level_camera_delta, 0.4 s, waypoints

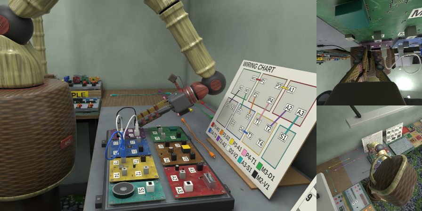R -56 285 857, -87 49 1, -2 -1 -100, 10. Base. Camera 1160, 0 26 97, 100 -1 0

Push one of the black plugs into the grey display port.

R499508500500500499495 B500500500
